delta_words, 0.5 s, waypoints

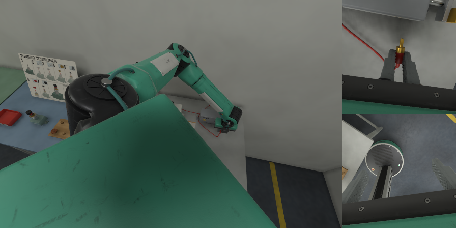R 531 250 -96, 0 100 0, 54 0 -84, 110. L 295 792 419, 3 99 15, 97 0 -22, 13. Base. Head 57 56. Camera 845, 0 83 56, 100 0 0

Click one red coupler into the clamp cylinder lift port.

R right 0 L left 2 away 11 close 12 B500500500 E498499
